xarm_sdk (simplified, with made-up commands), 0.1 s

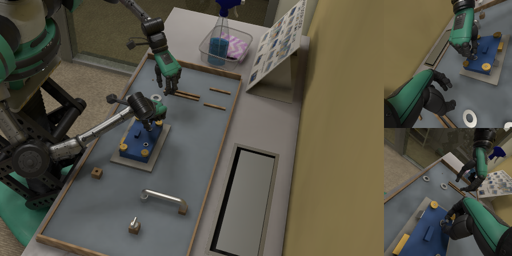R 439 31 829, 0 4 -100, 3 100 4, 5, tips 15 33 125, 16 61 126, 6 44 66, -10 42 59, -22 41 54. L 439 191 862, -2 0 -100, -82 58 1, 30, tips 15 -24 124, 24 -69 125, 6 -69 125, -10 -40 66, -22 -39 60. Base. Camera 766 -883 1838, -13 68 -72, 96 27 8
right.set_servo_cartesian([439.4, 31.1, 828.9, 178.0, 0.0, 178.2])
right.set_gripper_position(40)
right.move_thumb(14.9, 33.0, 124.6)
right.move_index(15.9, 61.3, 125.7)
right.move_middle(6.2, 43.8, 65.6)
right.move_ring(-10.2, 41.6, 59.4)
right.move_little(-21.8, 40.8, 53.6)
left.set_servo_cartesian([439.0, 191.0, 862.0, 179.1, -0.6, -125.1])
left.set_gripper_position(269)
left.move_thumb(14.9, -24.0, 124.3)
left.move_index(24.1, -69.2, 125.2)
left.move_middle(6.1, -69.5, 125.0)
left.move_ring(-9.7, -40.2, 66.2)
left.move_little(-21.7, -39.4, 59.9)
base.move(0.0, 0.0, 0.0)

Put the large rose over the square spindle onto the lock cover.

right.set_gripper_position(49)
right.move_thumb(14.9, 32.2, 124.5)
right.move_index(15.9, 60.4, 125.7)
right.move_middle(6.2, 44.2, 70.3)
right.move_ring(-10.1, 40.4, 64.4)
right.move_little(-21.2, 39.7, 56.8)
left.set_servo_cartesian([439.0, 190.9, 862.0, 179.1, -0.6, -125.1])
left.set_gripper_position(270)
left.move_thumb(15.6, -24.2, 124.3)
left.move_index(24.4, -68.8, 125.8)
left.move_middle(5.3, -69.8, 124.8)
left.move_ring(-9.8, -40.3, 65.7)
left.move_little(-21.6, -39.7, 59.1)
base.move(0.1, 0.1, 0.0)
